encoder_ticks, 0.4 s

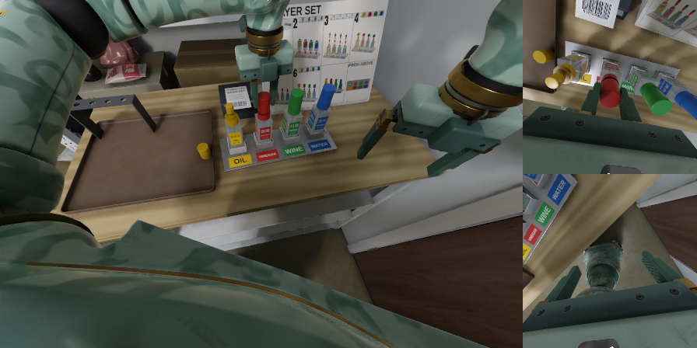R joints 120 43 -95 122 -107 110 -137, 398 -156 201, -1 0 -100, 0 -100 0, 110. L joints 108 31 -90 93 135 -114 132, 521 133 166, -1 -1 -100, 53 -85 0, 32. Torso joints 279. Base. Head 18 60. Camera 154 21 457, 48 15 -87, 31 -95 0
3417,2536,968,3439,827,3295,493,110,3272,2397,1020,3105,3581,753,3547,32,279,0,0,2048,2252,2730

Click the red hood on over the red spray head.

3417,2534,967,3435,827,3295,490,110,3250,2396,1019,3105,3552,771,3537,0,279,0,0,2048,2252,2730
